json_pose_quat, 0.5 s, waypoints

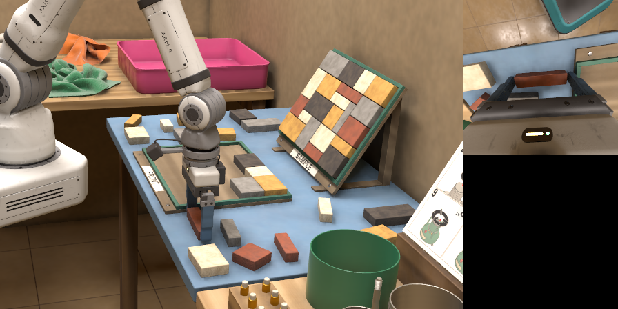R 220 -396 18, 0 0 -100, 46 89 0, 110. Camera -619 -1353 661, 64 67 -37, 73 -68 5
{"arm": {"position": [0.220, -0.396, 0.018], "rotation": [0.002, 0.235, 0.972, -0.001], "gripper": 0.110}}

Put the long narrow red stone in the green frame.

{"arm": {"position": [0.221, -0.396, 0.018], "gripper": 0.094}}
